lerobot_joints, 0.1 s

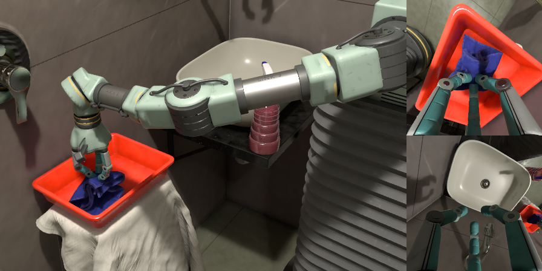R joints 123 19 -108 49 -111 134 70, 591 -198 1166, 0 0 -100, 0 100 0, 30, tips 0 -23 147, 20 12 147, -20 12 147. L joints 71 44 -66 43 106 -104 -87, 591 499 782, 1 0 -100, 43 90 0, 4, tips 0 9 147, 10 -6 147, -8 -6 147. Torso joints 305. Camera -185 1056 1482, 52 -66 -54, -79 -61 -1
{"right_j1.pos": 123.4, "right_j2.pos": 18.7, "right_j3.pos": -108.2, "right_j4.pos": 49.4, "right_j5.pos": -111.2, "right_j6.pos": 133.5, "right_j7.pos": 70.2, "right_grip.pos": 21, "right_thumb_x.pos": 0.0, "right_thumb_y.pos": -23.1, "right_thumb_z.pos": 146.7, "right_index_x.pos": 20.0, "right_index_y.pos": 11.5, "right_index_z.pos": 146.5, "right_middle_x.pos": -20.0, "right_middle_y.pos": 11.5, "right_middle_z.pos": 146.5, "left_j1.pos": 70.7, "left_j2.pos": 44.1, "left_j3.pos": -66.3, "left_j4.pos": 42.9, "left_j5.pos": 105.9, "left_j6.pos": -103.8, "left_j7.pos": -86.8, "left_grip.pos": 3, "left_thumb_x.pos": 0.0, "left_thumb_y.pos": 8.8, "left_thumb_z.pos": 146.6, "left_index_x.pos": 9.6, "left_index_y.pos": -6.5, "left_index_z.pos": 147.4, "left_middle_x.pos": -7.8, "left_middle_y.pos": -5.8, "left_middle_z.pos": 147.3, "t1.pos": 305.2}

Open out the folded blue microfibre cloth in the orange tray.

{"right_j1.pos": 123.4, "right_j2.pos": 18.7, "right_j3.pos": -108.2, "right_j4.pos": 49.4, "right_j5.pos": -111.2, "right_j6.pos": 133.5, "right_j7.pos": 70.3, "right_grip.pos": 21, "right_thumb_x.pos": 0.0, "right_thumb_y.pos": -22.9, "right_thumb_z.pos": 147.0, "right_index_x.pos": 20.0, "right_index_y.pos": 12.0, "right_index_z.pos": 147.2, "right_middle_x.pos": -20.0, "right_middle_y.pos": 12.0, "right_middle_z.pos": 147.2, "left_j1.pos": 74.5, "left_j2.pos": 46.3, "left_j3.pos": -66.4, "left_j4.pos": 47.5, "left_j5.pos": 108.3, "left_j6.pos": -108.9, "left_j7.pos": -76.3, "left_grip.pos": 31, "left_thumb_x.pos": 0.0, "left_thumb_y.pos": -23.1, "left_thumb_z.pos": 122.4, "left_index_x.pos": -29.2, "left_index_y.pos": 16.4, "left_index_z.pos": 109.0, "left_middle_x.pos": 29.3, "left_middle_y.pos": 16.5, "left_middle_z.pos": 108.9, "t1.pos": 305.2}
